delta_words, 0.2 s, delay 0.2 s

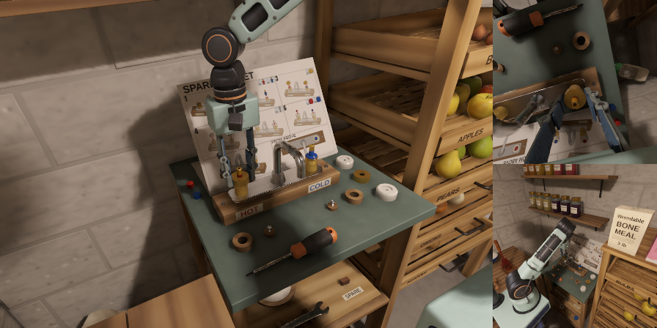R -47 370 542, 0 100 1, -92 0 -39, 42. Base. Camera 474, -4 54 84, 100 8 0

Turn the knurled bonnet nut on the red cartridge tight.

R right 1 cw 44 close 8 B500500500
